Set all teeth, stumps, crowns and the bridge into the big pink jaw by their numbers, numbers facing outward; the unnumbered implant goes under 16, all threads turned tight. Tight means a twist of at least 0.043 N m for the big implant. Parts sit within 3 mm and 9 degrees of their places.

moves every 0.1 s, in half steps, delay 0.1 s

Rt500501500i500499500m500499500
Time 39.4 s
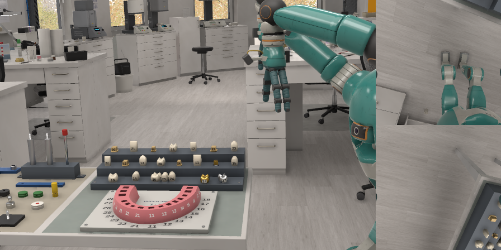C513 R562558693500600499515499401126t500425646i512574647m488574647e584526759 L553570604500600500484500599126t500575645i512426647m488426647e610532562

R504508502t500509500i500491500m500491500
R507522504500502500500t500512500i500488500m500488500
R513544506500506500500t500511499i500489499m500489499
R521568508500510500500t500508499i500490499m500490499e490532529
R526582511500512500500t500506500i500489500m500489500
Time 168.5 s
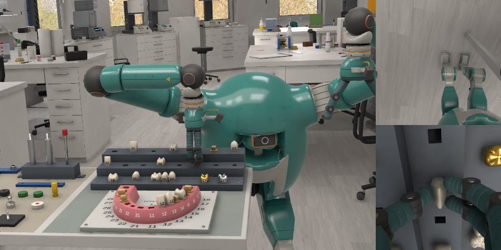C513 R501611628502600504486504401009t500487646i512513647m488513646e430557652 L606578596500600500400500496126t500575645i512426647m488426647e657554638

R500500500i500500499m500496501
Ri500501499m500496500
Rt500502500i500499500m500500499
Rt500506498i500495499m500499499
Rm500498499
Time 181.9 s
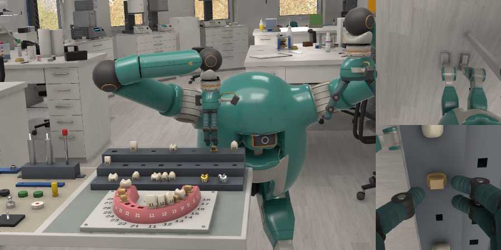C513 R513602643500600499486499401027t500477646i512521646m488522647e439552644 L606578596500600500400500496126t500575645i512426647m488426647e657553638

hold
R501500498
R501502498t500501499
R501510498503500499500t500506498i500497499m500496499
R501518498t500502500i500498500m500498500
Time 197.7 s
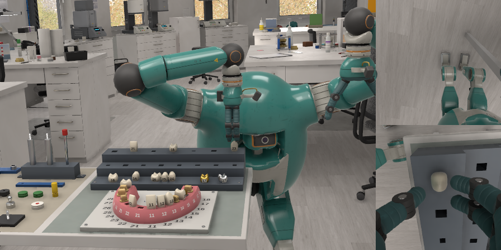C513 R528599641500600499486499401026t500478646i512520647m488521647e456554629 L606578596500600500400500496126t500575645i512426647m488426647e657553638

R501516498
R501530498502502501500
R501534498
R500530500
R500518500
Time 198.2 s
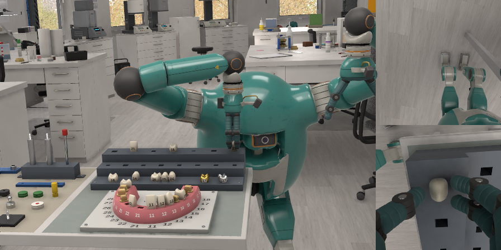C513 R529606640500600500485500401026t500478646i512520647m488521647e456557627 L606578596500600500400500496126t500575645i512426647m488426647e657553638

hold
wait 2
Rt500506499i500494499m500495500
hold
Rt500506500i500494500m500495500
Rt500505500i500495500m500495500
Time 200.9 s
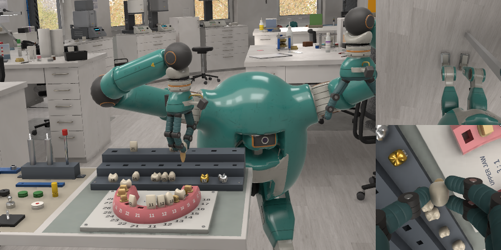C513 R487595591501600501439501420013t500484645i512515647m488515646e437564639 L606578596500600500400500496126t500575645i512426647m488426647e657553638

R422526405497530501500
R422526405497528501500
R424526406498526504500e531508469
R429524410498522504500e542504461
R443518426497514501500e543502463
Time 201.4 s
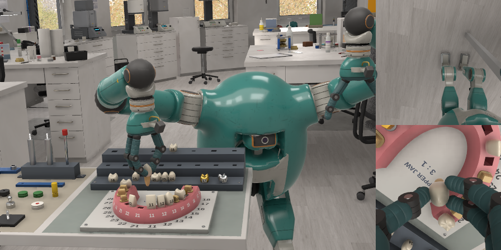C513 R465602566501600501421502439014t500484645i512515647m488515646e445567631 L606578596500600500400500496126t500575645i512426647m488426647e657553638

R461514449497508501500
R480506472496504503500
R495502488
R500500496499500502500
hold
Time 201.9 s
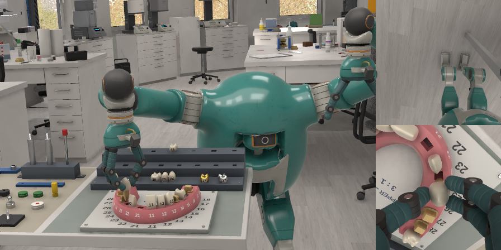C513 R457604557501600500417501444014t500484645i512515647m488515646e450567627 L606578596500600500400500496126t500575645i512426647m488426647e657553638

hold
R502510501495506497500
R502518501494510495500
R501530503496506496500
R502536501
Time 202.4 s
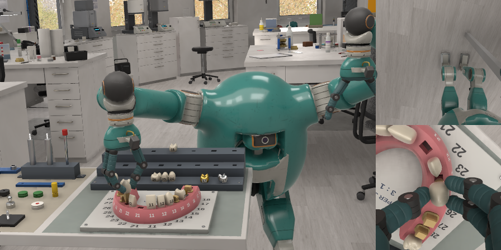C513 R458607557503600497415501448014t500484645i512515647m488515646e446570629 L606578596500600500400500496126t500575645i512426647m488426647e657553638

R503532499
R500522500
R500510500
hold
hold
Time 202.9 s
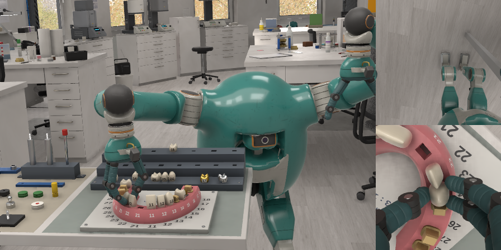C513 R458613557503600497415501448013t500484645i512515647m488515646e445572630 L606578596500600500400500496126t500575645i512426647m488426647e657553638

Rt500503499i500497499m500498500
R500498500t500499500i500499500m500499500
Rt500498500i500502500m500501500
R500494500t500497500i500503500m500503500
R499482502t500497500i500504500m500504500
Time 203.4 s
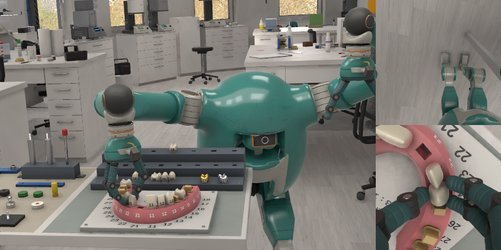C513 R458613557503600497415501448017t500482646i512516647m488515646e445572630 L606578596500600500400500496126t500575645i512426647m488426647e657553638

R500468509
R500448536
R495434567
R492442597500492500500e439476568
R493460615502478501500e433480585
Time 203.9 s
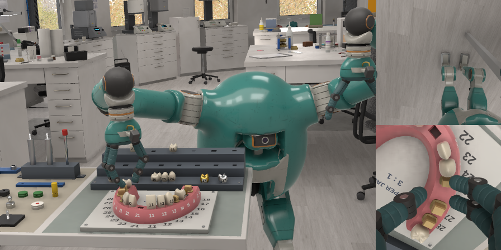C513 R457600567503600496415500447023t500479646i512519647m488519647e436567639 L606578596500600500400500496126t500575645i512426647m488426647e657553638

R493476624501462503500
R494486627501452503500
R493494629501450503500
R492498626501452503500
R492500626501450503500
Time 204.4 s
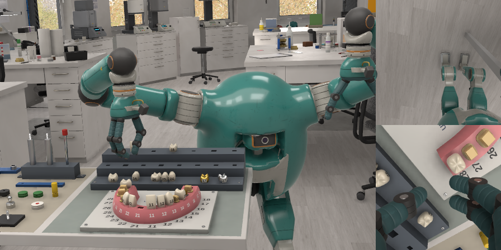C513 R455595601500600496441497419023t500479646i512519647m488519647e421565667 L606578596500600500400500496126t500575645i512426647m488426647e657554638

R494502627501448503500
R493504629501448503500e482504621
R493506629499450502500e489514624
R493508620500468500500e498520620
R494510609501486498500e507524611
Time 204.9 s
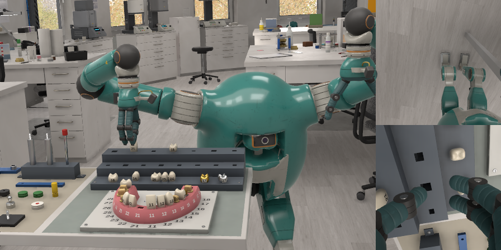C513 R454596636499600493483493402023t500479646i512519647m488519647e417567700 L606578596500600500400500496126t500575645i512426647m488426647e657553638

R497514581e511522581
R498514548e508518547
R498510521e504508522
hold
hold
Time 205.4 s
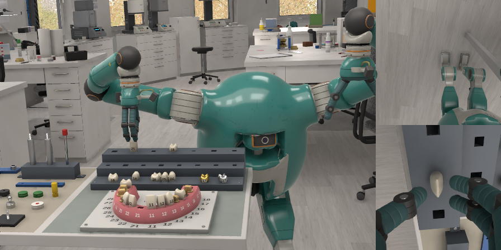C513 R453599652500600494486494401023t500479646i512519647m488519647e418571714 L606578596500600500400500496126t500575645i512426647m488426647e657553638

hold
R498516499
R498532499503502499500
R498534499
R500528500500500500500
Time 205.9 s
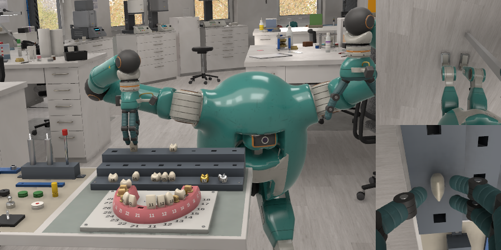C513 R453604651500600495485495401023t500479646i512519647m488519647e419571715 L606578596500600500400500496126t500575645i512426647m488426647e657553638

R500518500
R500506500
hold
hold
Rt500506500i500494500m500495500
hold
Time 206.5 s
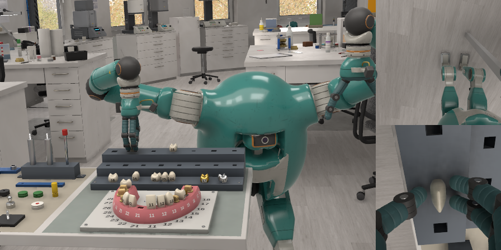C513 R453607651500600495485495401022t500480646i512519647m488519647e419571717 L606578596500600500400500496126t500575645i512426647m488426647e657553638

Rt500506500i500494500m500495500
Rt500506500i500494500m500495500
Rt500501499i500498499m500495500
Rt500503499i500497499m500499500
Rt500506497i500495497m500497498
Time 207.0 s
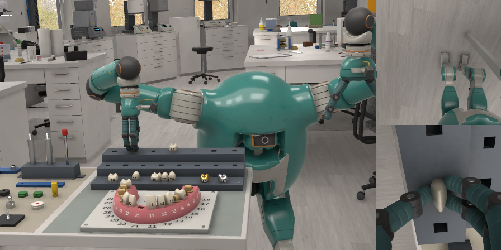C513 R453606651500600495485495401012t500485646i512514647m488513647e419571717 L606578596500600500400500496126t500575645i512426647m488426647e657553638

Rt500508497i500495498m500497498
R500492500i500495498m500496498
R500478500
R499460497e495498479
R501446494e492494467
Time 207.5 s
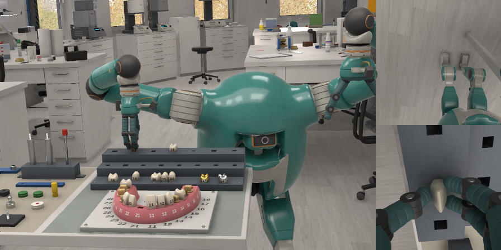C513 R453603652500600495485495401010t500486646i512513647m488513646e418570714 L606578596500600500400500496126t500575645i512426647m488426647e657554638

R503438472e494474450
R506434438e498450425
R512444410502502501500e501448400
R515462391500504500500
R515482395500506500500
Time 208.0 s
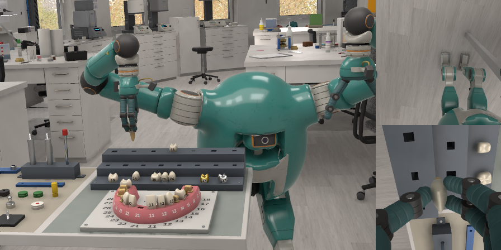C513 R454587636500600496484496401010t500486646i512513647m488513646e418561691 L606578596500600500400500496126t500575645i512426647m488426647e657554638

R510492418499506502500
R508498439499506502500
R507498445497506501500e511506443
R508498435497506501500e517494444
R513500408499508502500
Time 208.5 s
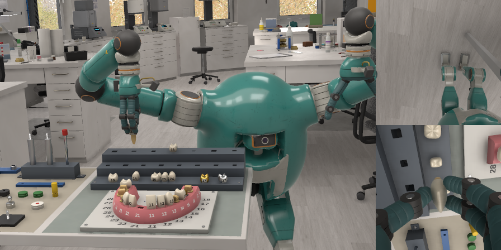C513 R457585616500600495479495402010t500486646i512513647m488513646e420563669 L606578596500600500400500496126t500575645i512426647m488426647e657553638

R516504385499510502500
R517510377500510500500
R516512378500512500500e555492413
R515516378499512502500e563486420
R514518379496512503500e568490422
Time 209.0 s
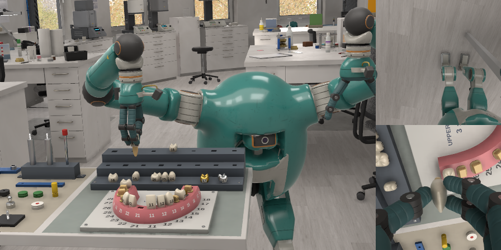C513 R461587584499600497469497405010t500486646i512513647m488513646e435562643 L606578595500600500400500496126t500575645i512426647m488426647e657554638

R516528380497508501500e577498422
R515538386497504501500
R511554398
R509560420
R505554455
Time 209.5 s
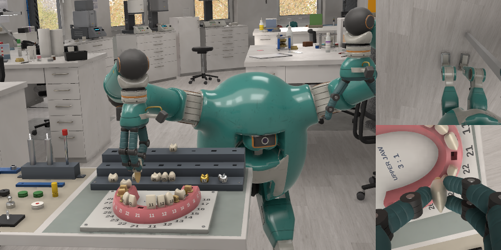C513 R465597554498600496464496407010t500486646i512513647m488513646e457564624 L606578596500600500400500496126t500575645i512426647m488426647e657554638

R501540480
R498522495
hold
hold
R502508501501508498500
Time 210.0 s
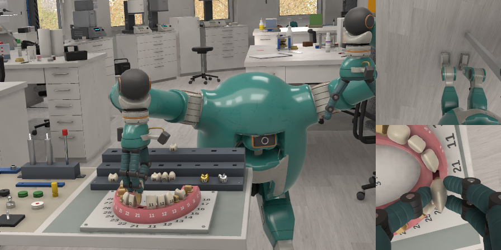C513 R465604550498600495464495407010t500486646i512513647m488513646e457567623 L606578596500600500400500496126t500575645i512426647m488426647e657554638

R504518502503514499500
R504532502
R502538501
R500532500
R500522500
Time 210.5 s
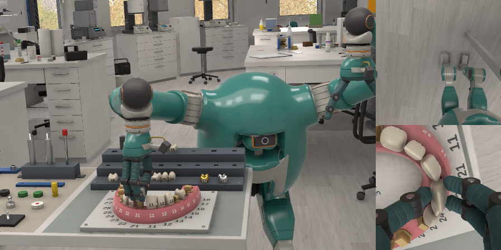C513 R466612550498600497458496409010t500486646i512513647m488513646e455571623 L606578596500600500400500496126t500575645i512426647m488426647e657554638

R500512500
hold
hold
Rt500503499i500498499m500497499
R500498500t500500499i500499500m500499500
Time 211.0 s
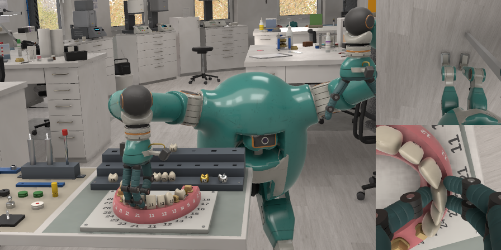C513 R466613550498600497458496409010t500486646i512513647m488513646e455572623 L606578596500600500400500496126t500575645i512426647m488426647e657554638

R500496500t500498500i500501500m500502500
R500494500t500497500i500503500m500503500
R501482503t500497500i500504500m500504500
R502468510t500493500i500508500m500508500
R507450539t500491500i500509500m500508500e471470526
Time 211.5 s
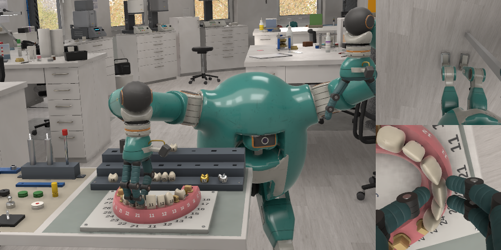C513 R466609551498600497458496409020t500481646i512518647m488518647e455570623 L606578596500600500400500496126t500575645i512426647m488426647e657554638

R513438572t500493500
R516448602501498498500
R519468617504494496500
R520486624509488496500m500501500
R521494627511484496500e442496567
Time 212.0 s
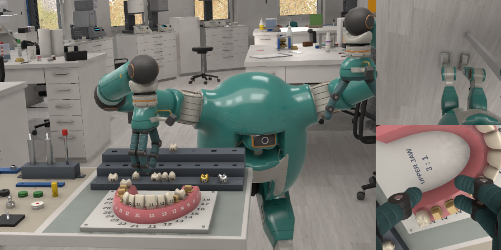C513 R471598578500600498463498407033t500474646i512525647m488524647e437565639 L606578596500600500400500496126t500575645i512426647m488426647e657554638

R521500627509484496500e447494570
R523504628509484496500e454494569
R524508626509486496500
R523508628508488497500
R523508628508488497500
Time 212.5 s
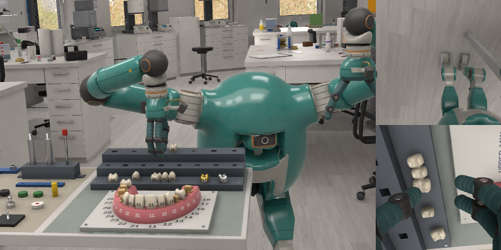C513 R477599613501600504476504403034t500474646i512525647m488525647e425564658 L606578596500600500400500496126t500575645i512426647m488426647e657554638

R522508625508488497500
R522508621508490497500
R520508611508492497500
R516506584505494498500
R510502552
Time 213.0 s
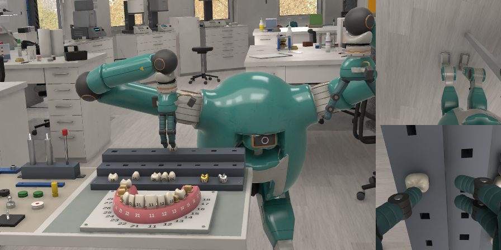C513 R482601644501600509485509402034t500474646i512525647m488525647e419563673 L606578596500600500400500496126t500575645i512426647m488426647e657554638

R505500525
hold
hold
hold
R498512499503498499500
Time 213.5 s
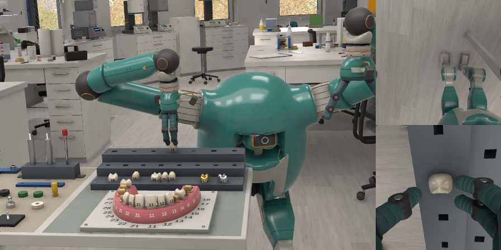C513 R483601647502600510485510402034t500474646i512525647m488525647e419563675 L606578596500600500400500496126t500575645i512426647m488426647e657554638

R498524499
R498528499502498501500
R499524502
R500514500
R500504500
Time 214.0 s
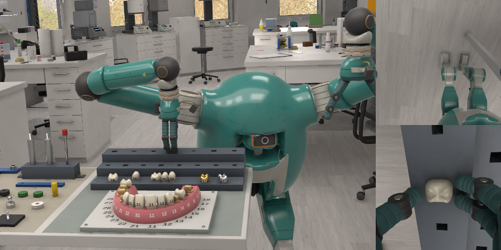C513 R483607647501599511487511402033t500474646i512524647m488524647e419564676 L606578596500600500400500496126t500575645i512426647m488426647e657554638

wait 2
Rt500505500i500495500m500495500
hold
Rt500505500i500495500m500495500
Rt500505500i500495500m500495500
Rt500501500i500499500m500495500
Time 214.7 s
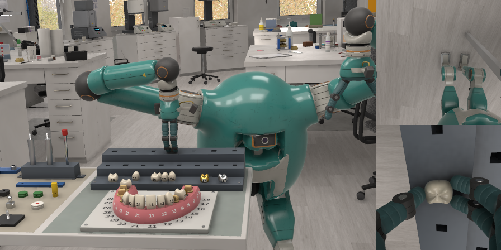C513 R483607647502599511487511402024t500479646i512520647m488519647e419564676 L606578596500600500400500496126t500575645i512426647m488426647e657554638

Rt500502500i500499500m500499500
Rt500505498i500496499m500498499
Rt500508497i500495498m500497498
R500492500
R500478500i500494498m500495499
R500460496m500495499
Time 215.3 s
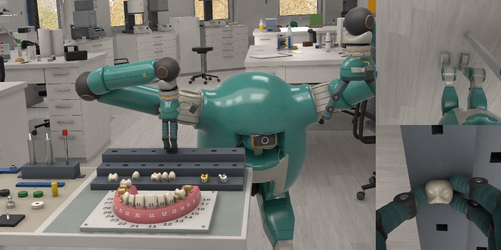C513 R483606647501599511487512402022t500480645i512520647m488519646e419564675 L606578596500600500400500496126t500575645i512426647m488426647e657554638

R502444492
R506444470500496500500
R513454435500490500500e525486432
R515472411500468500500
R518490406498434499500
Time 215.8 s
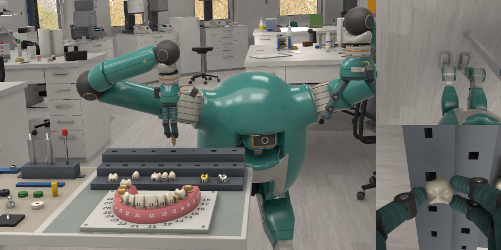C513 R485592637501599511493511401022t500480645i512520647m488519647e424561661 L606578596500600500400500496126t500575645i512426647m488426647e657553638

R518506406498414499500
R518514406498408499500
R519518404498408499500e543496441
R519520404498408499500e542480456
R517520408497408501500e543482459
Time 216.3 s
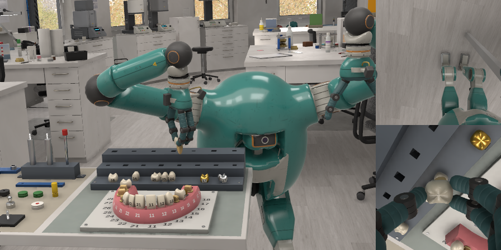C513 R489595610494599509568511427022t500480645i512520647m488519647e436561642 L606578595500600500400500496126t500575645i512426647m488426647e657553638

R516520414497408501500e539490463
R516524414498422499500e539496463
R516526410498450499500e539504462
R514528420498474499500e539510462
R509528446
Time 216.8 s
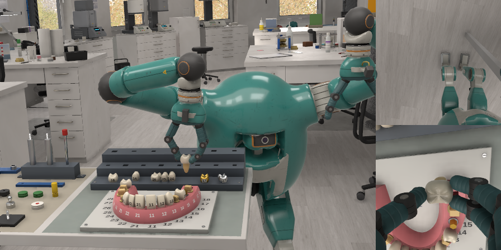C513 R494601586490599503598510484022t500480645i512520647m488519647e447561631 L606578596500600500400500496126t500575645i512426647m488426647e657553638

R503520472
R501508489
hold
hold
R499508502496500500500
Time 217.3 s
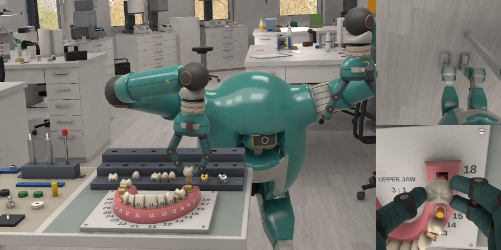C513 R495604580490599502599510486022t500480645i512520647m488519647e449562630 L606578596500600500400500496126t500575645i512426647m488426647e657553638

R499520502492502498500
R500530500
R500534500
R500530500
R500520500
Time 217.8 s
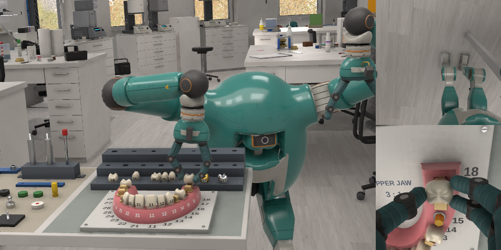C513 R495611580491600499598509485022t500480645i512520647m488519647e446565631 L606578596500600500400500496126t500575645i512426647m488426647e657553638

R500510500
hold
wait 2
R500498500t500503499i500497499m500497499
Rt500499500i500499500m500499500
R500496500t500499500i500502500m500502500
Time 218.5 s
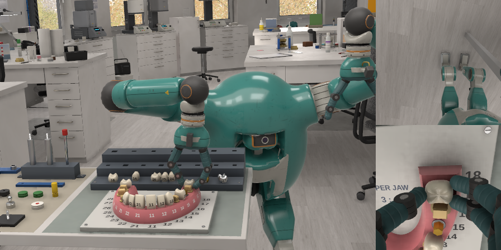C513 R495613580491600499598509485023t500479645i512520647m488519647e446565631 L606578596500600500400500496126t500575645i512426647m488426647e657553638

R500494500t500498500i500503500m500503500
R502490505t500497500i500504500m500504500
R505486512500502500500t500497500m500504500
R511488528500518500500
R514494543499538497500t500499500
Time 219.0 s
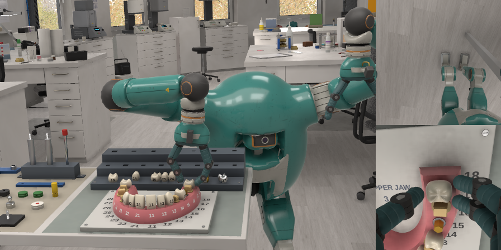C513 R496610582491600499598509482031t500476646i512524647m488523647e446564631 L606578596500600500400500496126t500575645i512426647m488426647e657553638

R514500543500562496500t500499500e487486516
R514504539498580495500
R514506539498586495500
R514508543498586495500
R515510546496588494500
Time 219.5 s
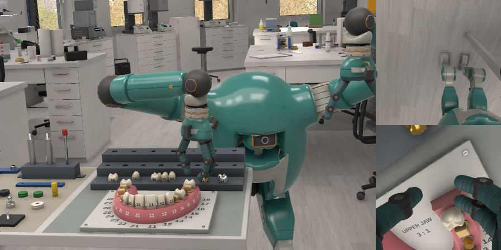C513 R500611594496600502567504425033t500474646i512524647m488524647e442562636 L606578596500600500400500496126t500575645i512426647m488426647e657553638

R515512546496586496500
R516512548497582496500e485488521
R516510548496572498500
R514506539496550498500
R510504525498530499500
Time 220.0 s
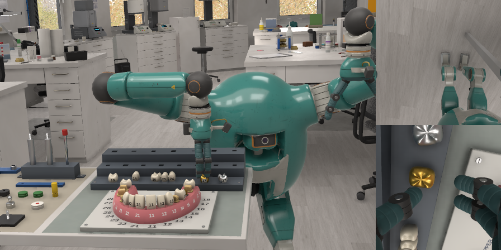C513 R504614607500600499500499400033t500474646i512524647m488524647e438560640 L606578596500600500400500496126t500575645i512426647m488426647e657554638

R503504513
hold
R500500500501500498500
hold
R500502500
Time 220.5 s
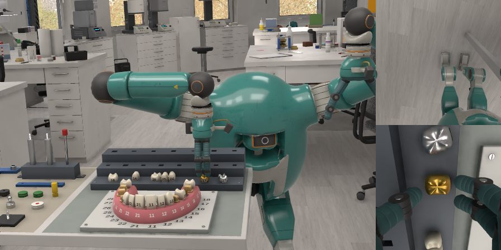C513 R505615609501600499490499400033t500474646i512524647m488524647e438560641 L606578596500600500400500496126t500575645i512426647m488426647e657554638

R500510500
R500518500500502500500
R500522500
R500520500
R500512500
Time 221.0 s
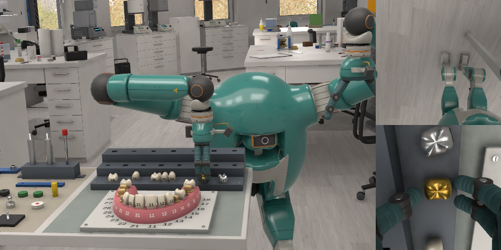C513 R505618609501600499489499401033t500474646i512524647m488524647e437562640 L606578596500600500400500496126t500575645i512426647m488426647e657554638

hold
hold
Rt500504500i500495500m500495500
Rt500505500i500494500m500494500
Rt500505500i500494500
Rt500501500i500499500
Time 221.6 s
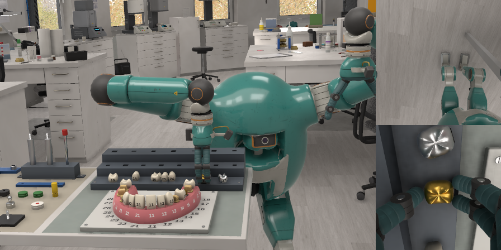C513 R505619609501600499490499401026t500477646i512521647m488521647e437562640 L606578596500600500400500496126t500575645i512426647m488426647e657554638

Rt500504499i500497499m500497499
Rt500507498i500495498m500495498
hold
R498490495i500494498
R496478487500498500500t500507498
R489470468500480500500
